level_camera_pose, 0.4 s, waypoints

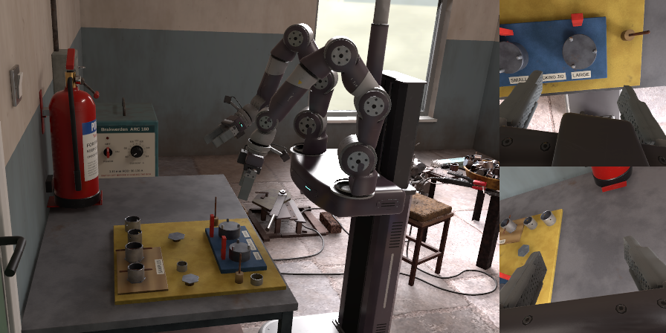R -104 527 1784, -75 52 -40, -37 17 92, 94. L 14 582 1480, -25 97 1, 1 0 100, 94. Base. Camera 760, 2 33 95, 100 -5 0
R474632696425552460463517592094 L504646620475597501501500600094 B500500500

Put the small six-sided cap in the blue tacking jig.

L503647618475597500498500600094
